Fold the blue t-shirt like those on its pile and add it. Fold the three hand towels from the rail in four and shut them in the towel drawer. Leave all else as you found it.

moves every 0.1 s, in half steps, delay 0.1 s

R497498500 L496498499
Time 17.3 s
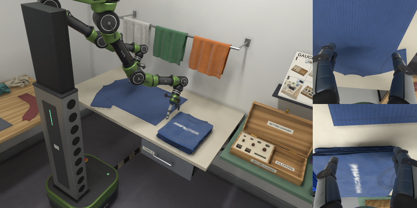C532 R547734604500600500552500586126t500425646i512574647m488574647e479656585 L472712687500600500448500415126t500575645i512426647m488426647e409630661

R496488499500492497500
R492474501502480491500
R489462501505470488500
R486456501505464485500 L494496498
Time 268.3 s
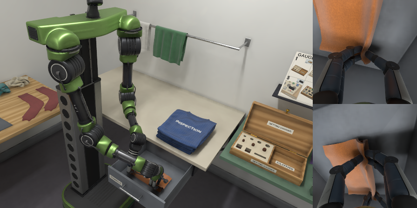C532 R523788487506599509436511424003t500488645i512508646m488510646e432702491 L485789512505599510454511412004t500508643i512487646m488488646e464705600

R479518469496500502500 L478518470
R486512480 L486510483
hold
L495502496
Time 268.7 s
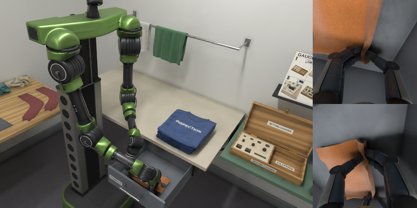C532 R520791482505600508436509423003t500489644i512508646m488510646e431703490 L482791507504600508454509412004t500509643i512487645m488488646e466706597

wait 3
Rt500513494i500491496m500490496 Lt500491496i500509497m500509497
Rt500501498i500503499m500501499 Lt500502499i500499499m500499499
Rt500487500i500515500m500513500 Lt500516502i500489501m500488501
Rt500483501i500519500m500517500 Lt500519502i500485501m500485501
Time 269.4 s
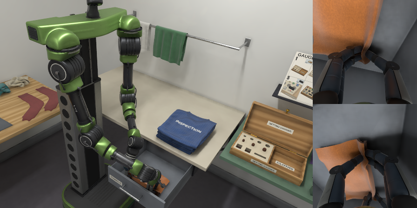C532 R520792482505600507436509423005t500488644i512509646m488511646e431703490 L482792507504600508454509412006t500510644i512487645m488487646e466706596

Rt500482501i500519500m500517500 Lt500519502i500485502m500484501
Rt500486501i500510500m500509500 Lt500510501i500487501m500488500
Rt500490500i500503500 Lt500503500i500491500m500491500
Li500494500
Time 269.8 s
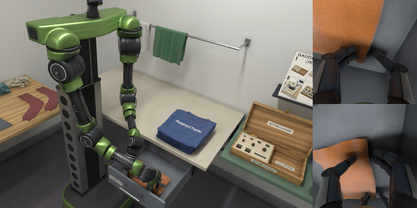C532 R520792482505600507436509423041t500470645i512529646m488528646e431703490 L482792507504600508454509412041t500530646i512472647m488472647e466706596

R499498502t500497500 Lm500497500
Rt500500501 L499498502i500499500m500499500
R499496502t500502501 Lm500501500
Rt500503501 L499496502i500501500m500502500
R499496502t500504500 Li500502500m500503500
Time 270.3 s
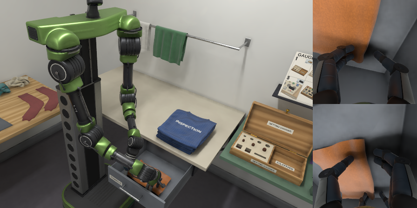C532 R520791482505600507436509423046t500465646i512528646m488528646e431703490 L482792507504600508454509412045t500530645i512468646m488467646e466706596

R499496502t500504500 L500496500i500503500m500503500
R498494499 L498496499m500503500
R498494499 L498494499i500503500m500503500
R497492497 L497492497
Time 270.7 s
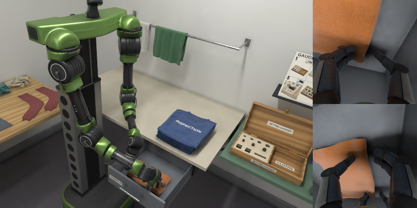C532 R520791482505600507436509423042t500469646i512528646m488528646e430703490 L482791507504600508454509412043t500530645i512470646m488470647e466706596

R496490499 L497488497
R496484499 L498482499
R497476500 L497476500
R500468503 L500470503
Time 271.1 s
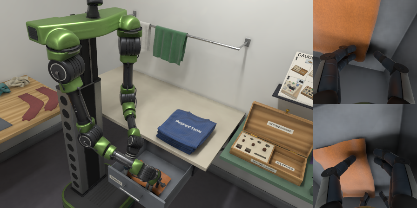C532 R519790481505600507436509423041t500470646i512528646m488528646e430703490 L482790506504600508454509412041t500530645i512472646m488472647e466706597

R503460505 L500462506
R506456511 L505456510
R508454515 L508454515
R511454520 L513454522
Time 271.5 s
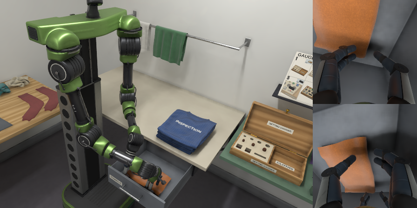C532 R520784482505600507436509423041t500470646i512528646m488528646e428703491 L482784507504600507454508412041t500530645i512472646m488472647e465705599

R515456526 L516456527
R518462531 L518462531
R519468533 L519470533
R518478528 L516478527
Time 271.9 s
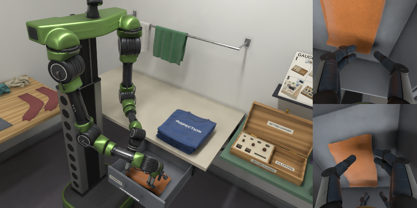C532 R522777485505600507436509423041t500470646i512528646m488528646e427704492 L484777510504600507454508412041t500530645i512472646m488472647e464705603

R510486519 L510488519
hold
R502496504
hold
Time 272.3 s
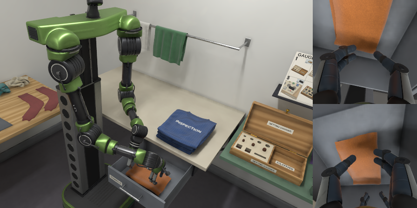C532 R524775489505600507436508423041t500470646i512528646m488528646e428703493 L487775514504600507454508412041t500530645i512472646m488472647e462705605

hold
R502482494497498497500t500496499i500505500m500505500 L507482498500502497500t500505500i500495500m500495500
R506462487494496495500 L518462494498506493500
R514434475489490491500t500496500 L536436486496510489500t500504500
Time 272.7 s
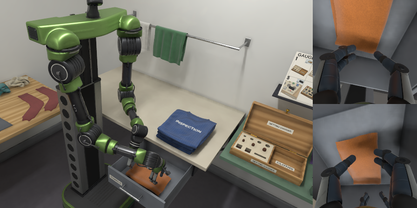C532 R525773489505600506437508423044t500469645i512530646m488530646e428703493 L487774514505600507453509412044t500532645i512470646m488470647e462705605

R521414463484486488500 L551420481496516483500
R530408450478480486500 L566416475494520479500
R535410441475478483500 L579420473494522474500
R539420433470476482500 L590428469494524471500
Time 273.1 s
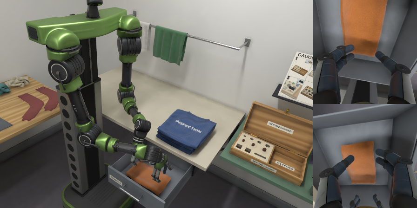C532 R529761482512599498444505418050t500466646i512533646m488533646e428703492 L496762511514599504447511416050t500534645i512467646m488467646e462705603

R542426430469474481500 L597436467493526468500
R543434429466472481500 L600444467495528466500
R542440430466472481500i500500501 L602448467496528465500
R542442430466472481500 L601450466497528463500
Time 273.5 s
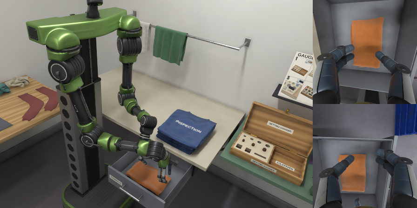C532 R535750471523596484456496410050t500466646i512533646m488533646e432702490 L511752505530595497438517424050t500534645i512467646m488467646e464706597

R540444429465472483500 L600450467497528463500
R540442432465472483500 L600448467497528463500
R539440433463472484500 L598446469499528465500
R538438435463472484500 L597444467500528463500
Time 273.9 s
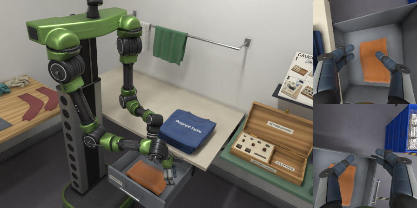C532 R542741459536589471469482407050t500466646i512533647m488533646e436701488 L528744499547587489431529434050t500534645i512467646m488467646e468706590

R538436438463474484500 L595440466502528464500
R537434439462474486500 L593438466503528463500
R535432441461474487500 L593434466504528464500
R533428444462474489500 L590430466504526464500
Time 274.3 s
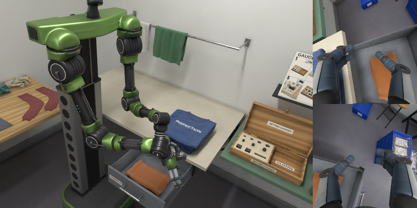C532 R549730449548578460481465408050t500466646i512533647m488533646e440699486 L544735494561577481429543445050t500534645i512467646m488467646e473705583

R531426445461474490500 L587426467506526463500
R530422450461474490500 L584422467507526464500
R530420452460474492500 L581420467509526462500
R528418455460474492500 L578416467510526464500
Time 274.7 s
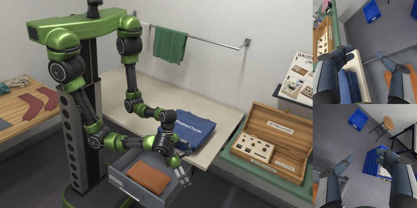C532 R554719440558566453492447416050t500466646i512533647m488533646e443697483 L558723488572565474431559457050t500534645i512467646m488467646e479704576

R527414457458474493500 L574414466510526464500
R524414460460474494500 L571410466512526465500
R521410463459476496500 L567408468513524464500
R519410466457476497500 L564404468516524463500
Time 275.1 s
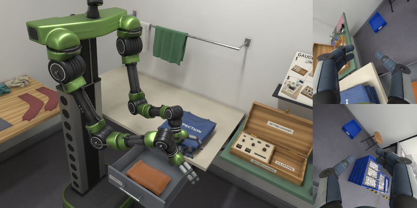C532 R559705433568553449501430429050t500466646i512533647m488533646e447695481 L570709482579552466439573470050t500534645i512467646m488467646e486701569

R518408470457476497500 L561402468517524465500
R516406472457478500500 L559400469519524466500
R514404475457478500500 L556398469519524466500
R511402478458478503500 L552394471522522466500
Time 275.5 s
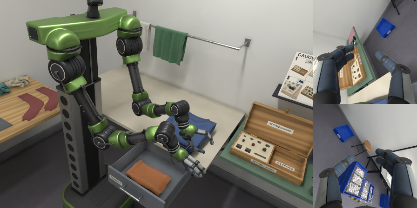C532 R562691428575540447508415447050t500466646i512533647m488533646e451693479 L580694476582539459451586485050t500534645i512467646m488467646e492697561

R507402480456480505500 L549392474522522466500
R504402483458480506500 L545388475523522467500
R503402484458482506500 L542390478525520468500
R500414487462484507500 L534402482524518473500
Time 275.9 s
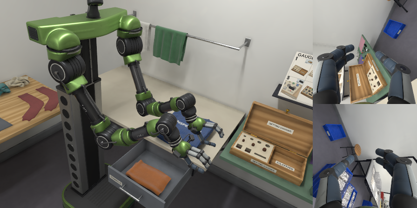C532 R564675424580530448516406470050t500466646i512533647m488533646e455690477 L589677472583529453467595501050t500534645i512467646m488467646e500692553

R498432490471488506500 L525422487518514479500
R495456496480492504500 L514450493512508486500
R497476500
hold
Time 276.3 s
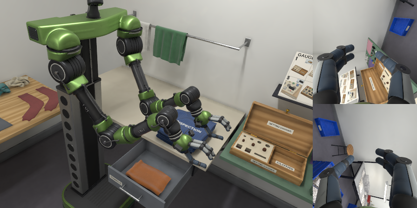C532 R564665422583525449520403486050t500466646i512533647m488533646e459687476 L593665469583525450478597513050t500534645i512467646m488467646e505686548

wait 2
L499498502
R497498500
R497492500e501492498 L499492502e503492497
R497482500e501482498 L499482502e501482498
R499468502e503468500 L499468502e501468498
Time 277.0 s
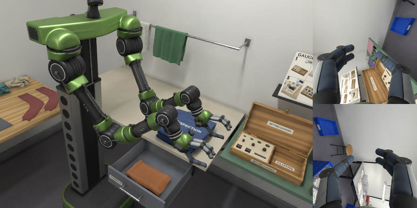C532 R564664422583524449521403487050t500466646i512533647m488533646e459687476 L593664469583525450479597513050t500534645i512467646m488467646e505686547

R497454503e503454500 L499454502e501454498
R497442503e504444498 L497442503e503444497
R497430503e508436497 L497430503e505436494
R499428502e508436497 L497430503e505436494
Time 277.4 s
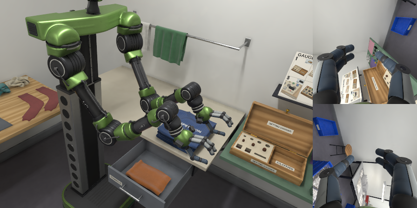C532 R564658422583524449520403487050t500466646i512533647m488533646e459681476 L593658469583524450479597513050t500534645i512467646m488467646e505680547

R499436502e505438497 L499436502e504438495
R499440502e504440498 L499442502e503440497
R499442502e501442498 L499442502e501442498
R499440502e503440500 L499440502e503440497
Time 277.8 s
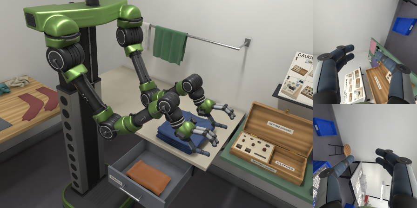C532 R564648422583524449521403487050t500466646i512533647m488533646e460672475 L593648469583525450479597513050t500534645i512467646m488467646e506670546

R496440502e503440500 L497440503e503440497
R496442502e501442498 L497442503e501440498
R496442502e501442498 L497442503e501442498
R499442502e503442500 L497442500e501442498
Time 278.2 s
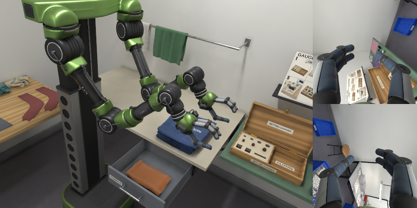C532 R564639422583524449521403487050t500466646i512533647m488533646e460663475 L593639469583525450479597513050t500534645i512467646m488467646e506661546

R499442502e504442498 L497442500e501442498
R499444502e503442500 L499444502e501442498
R499442502e503442500 L499444502e501442498
R497444503e501442498 L497444503e501442498
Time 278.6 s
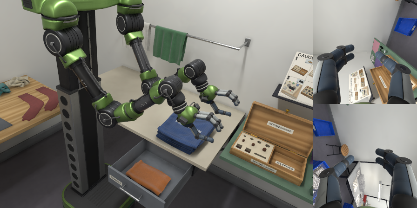C532 R564630422583524449521403487050t500466646i512533647m488533646e460654475 L593630469583524450479597513050t500534645i512467646m488467646e506652546

R497444503e501442498 L497444503e501442498
R497444503e501442498 L497444503e501442498
R499448502e500444500 L497448503e500444500
R499456502e497448500 L499456502e499448502
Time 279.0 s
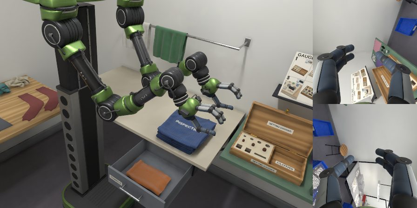C532 R564621422583524449521403487050t500466646i512533647m488533646e460645475 L593621469583525450479597513050t500534645i512467646m488467646e506644546

R499470502e497462500 L499470502e499462502
hold
hold
hold
